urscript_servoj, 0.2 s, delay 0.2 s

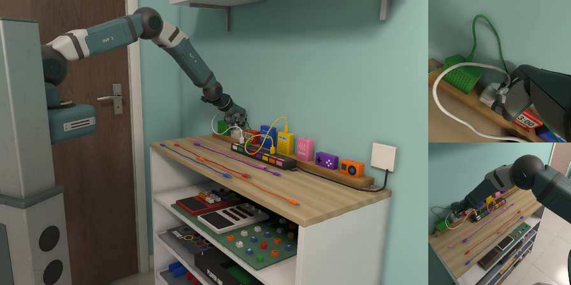R joints 24 62 73 -4 12, 749 -290 59, 24 3 -97, 81 -55 19, 1, tips 17 36 106, 18 59 109, 7 45 63. Torso joints 712. Base. Camera -671 -816 376, 89 39 -24, 41 -91 1
servoj([0.4270, 1.0837, 1.2791, -0.0700, 0.2064])
rq_move(253)
set_thumb([0.017, 0.036, 0.106])
set_index([0.018, 0.059, 0.109])
set_middle([0.007, 0.045, 0.063])
set_torso([0.712])
set_base([0.000, 0.000, 0.0000])

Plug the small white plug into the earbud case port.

servoj([0.4254, 1.1013, 1.2624, -0.0545, 0.2065])
rq_move(254)
set_thumb([0.022, 0.062, 0.087])
set_index([0.025, 0.032, 0.088])
set_base([0.000, 0.000, 0.0001])
